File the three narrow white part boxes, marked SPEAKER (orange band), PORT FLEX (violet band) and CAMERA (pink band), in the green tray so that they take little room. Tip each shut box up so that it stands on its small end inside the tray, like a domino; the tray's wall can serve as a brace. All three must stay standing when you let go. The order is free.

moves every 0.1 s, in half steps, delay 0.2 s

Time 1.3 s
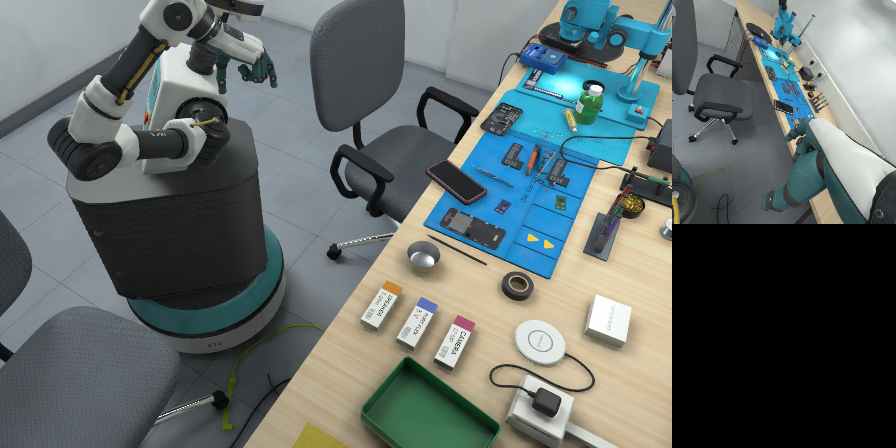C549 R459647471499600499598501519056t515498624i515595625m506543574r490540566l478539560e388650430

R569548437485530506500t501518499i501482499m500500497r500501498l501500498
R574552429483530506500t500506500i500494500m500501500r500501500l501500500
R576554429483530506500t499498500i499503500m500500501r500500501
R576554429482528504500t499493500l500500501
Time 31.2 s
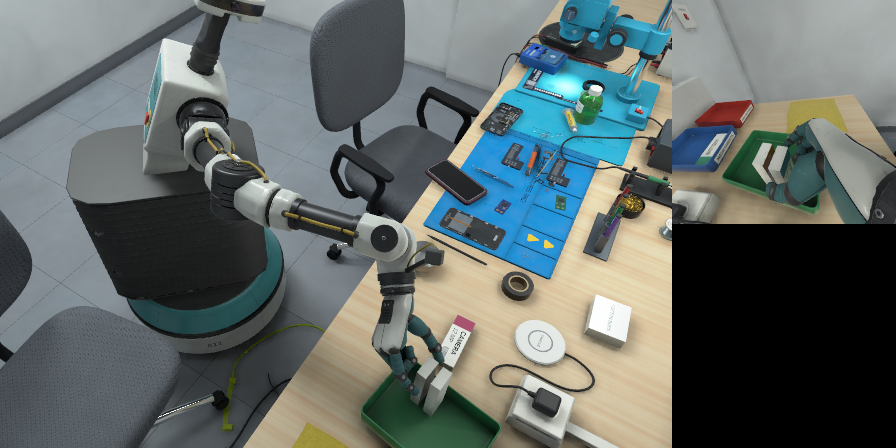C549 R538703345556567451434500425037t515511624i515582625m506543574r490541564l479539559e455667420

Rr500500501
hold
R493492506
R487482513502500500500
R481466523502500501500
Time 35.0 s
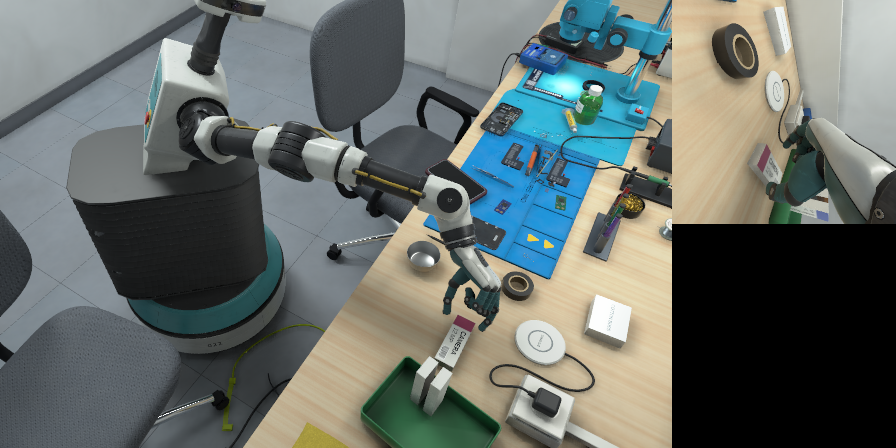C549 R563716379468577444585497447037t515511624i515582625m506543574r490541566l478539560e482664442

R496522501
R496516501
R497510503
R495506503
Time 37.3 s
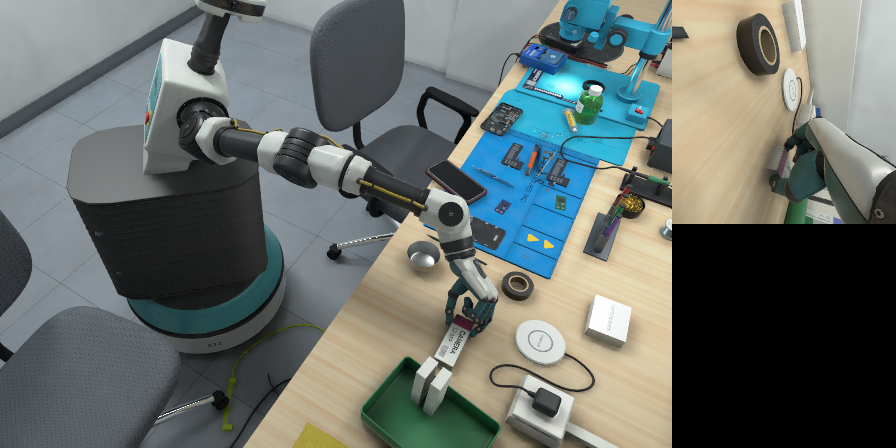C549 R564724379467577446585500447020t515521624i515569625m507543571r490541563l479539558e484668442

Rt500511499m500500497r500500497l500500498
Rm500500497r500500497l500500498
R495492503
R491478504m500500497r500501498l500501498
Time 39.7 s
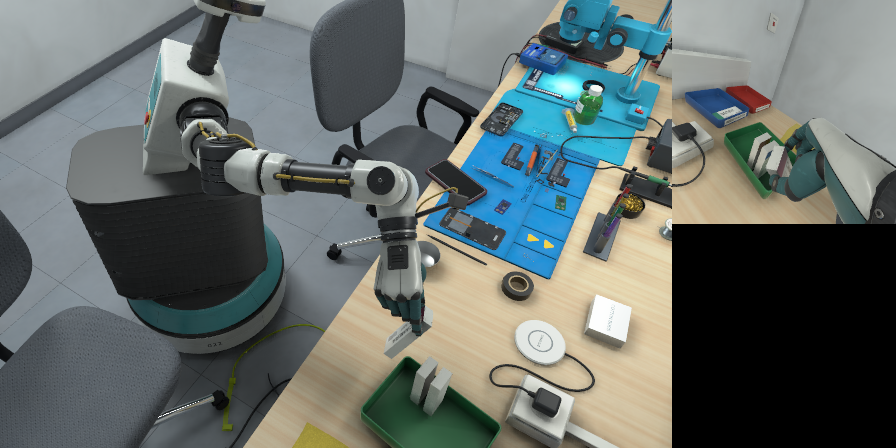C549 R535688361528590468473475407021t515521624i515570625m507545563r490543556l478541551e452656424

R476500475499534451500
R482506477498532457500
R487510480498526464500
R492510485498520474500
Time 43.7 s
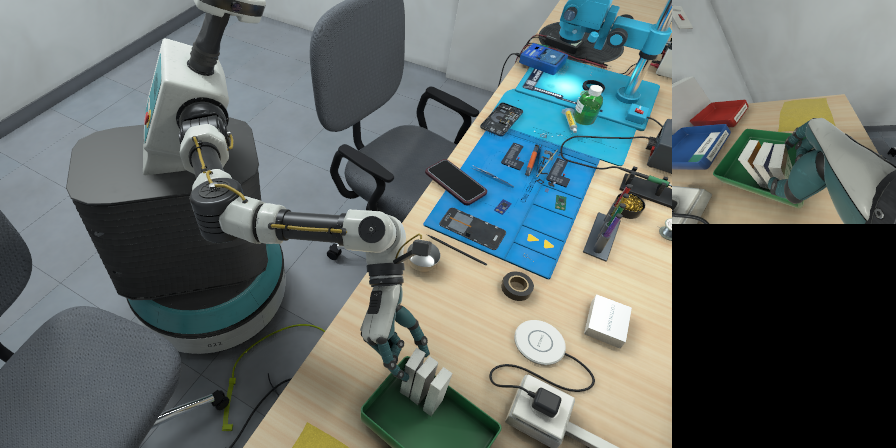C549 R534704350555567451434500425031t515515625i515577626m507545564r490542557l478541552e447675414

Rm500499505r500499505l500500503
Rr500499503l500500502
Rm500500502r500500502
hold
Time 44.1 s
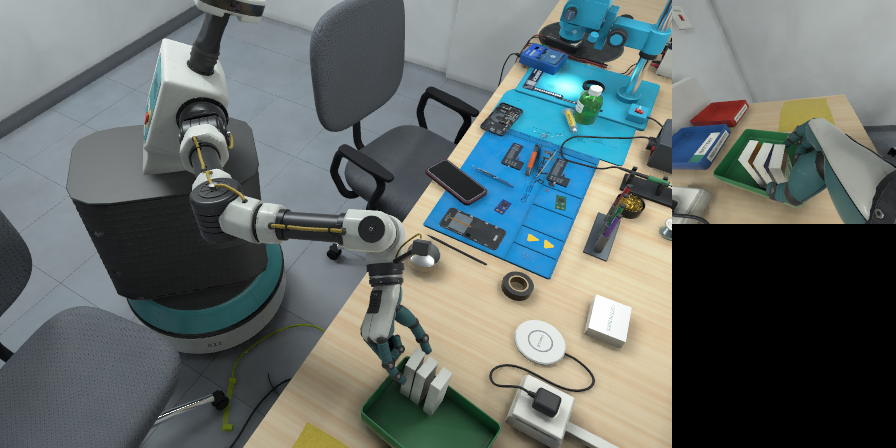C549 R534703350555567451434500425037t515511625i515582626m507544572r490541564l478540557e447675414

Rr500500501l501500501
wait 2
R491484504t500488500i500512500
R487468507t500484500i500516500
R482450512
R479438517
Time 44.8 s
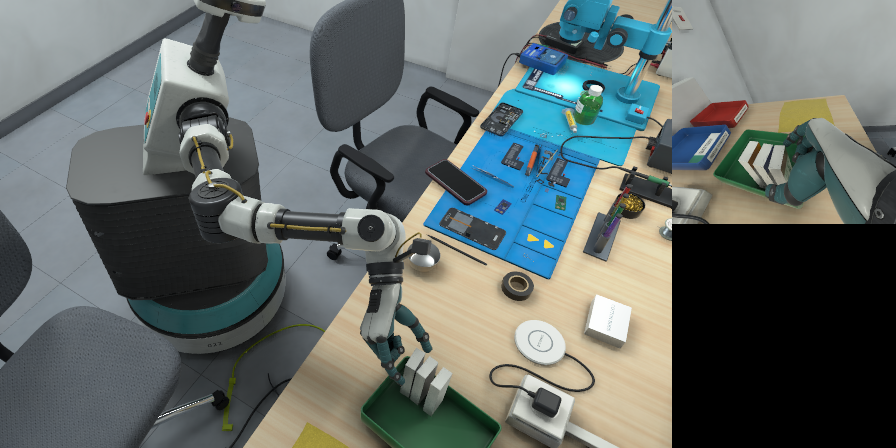C549 R533702350555567451434500425047t515504625i515590626m507544574r490540566l479540559e447674414

R472426521
R471420523
R471424523
R476434520
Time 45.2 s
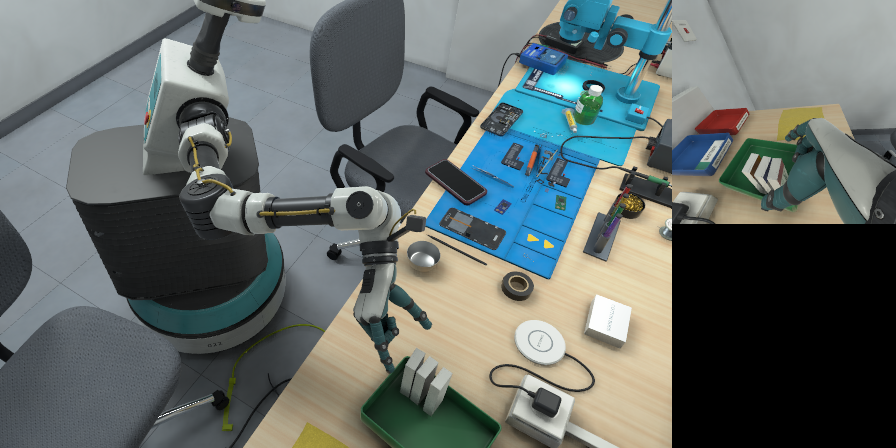C549 R530690353555567451434500425061t515495625i515599625m507544574r490540566l479540559e444672414

R483448514
R488460509
R493474504
R495482503
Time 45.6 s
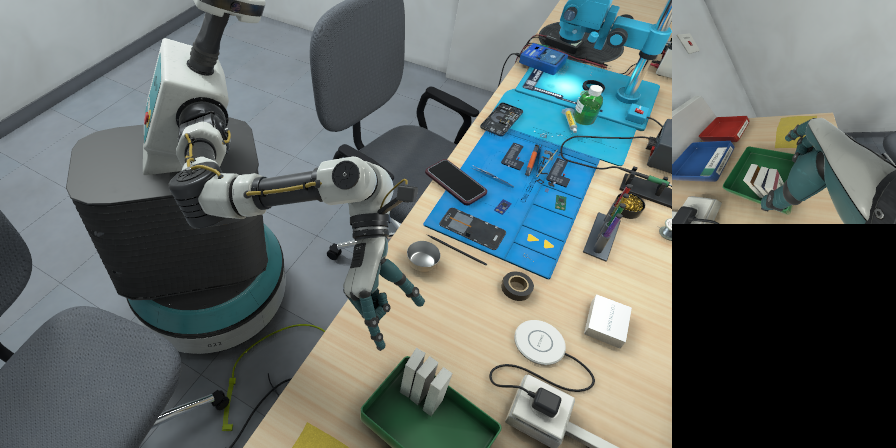C549 R526679356555567451434500425061t515495625i515599625m507544574r490540566l479540559e440666415

hold
hold
hold
hold
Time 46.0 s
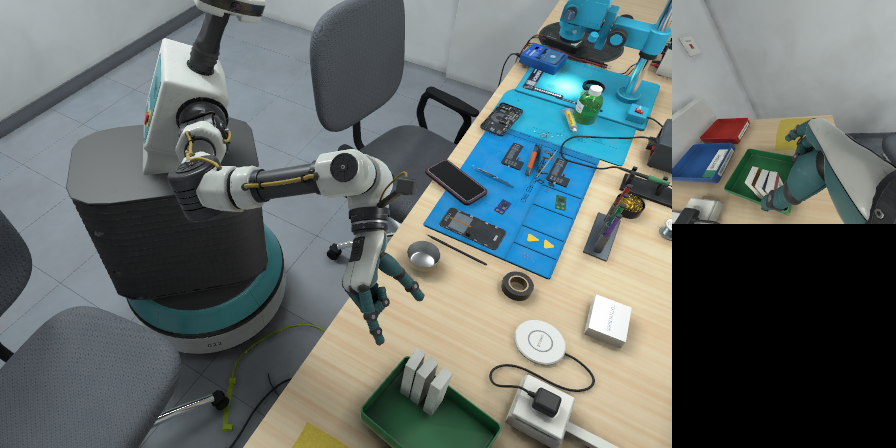C549 R526676357555567451434500425061t515495625i515599625m507544574r490540566l479540559e440662416

hold
hold
hold
hold
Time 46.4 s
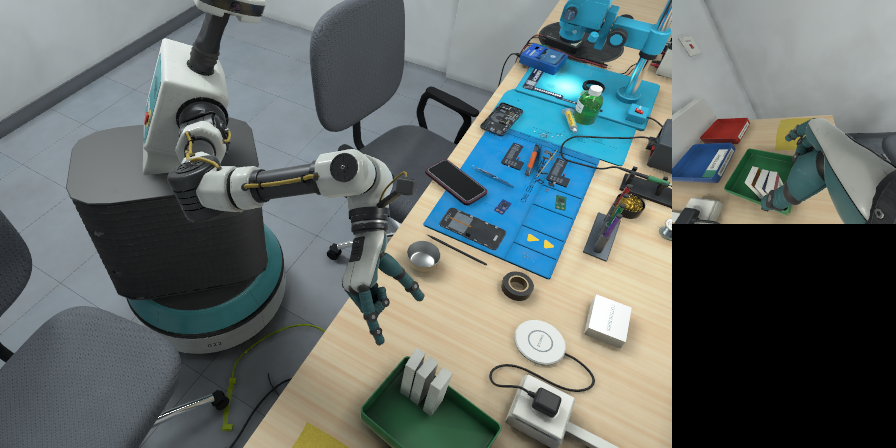C549 R526676357555567451434500425061t515495625i515599625m507544574r490540566l479540559e440663416

hold
hold
hold
hold
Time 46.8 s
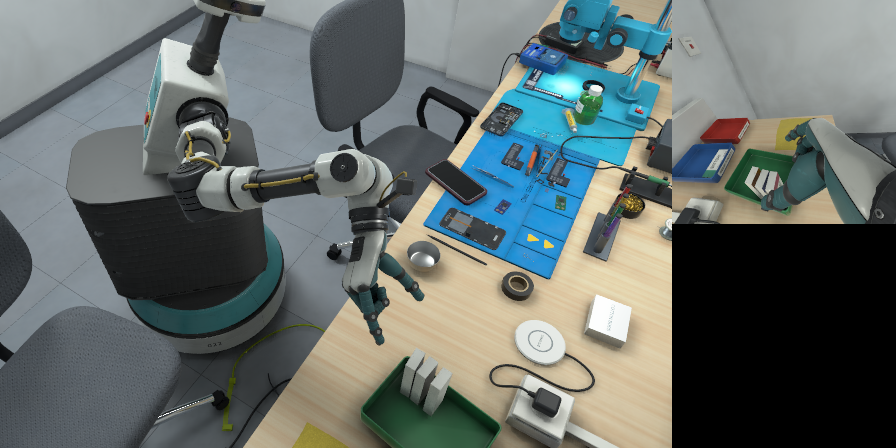C549 R526676357555567451434500425061t515495625i515599625m507544574r490540566l479540559e440663416

done
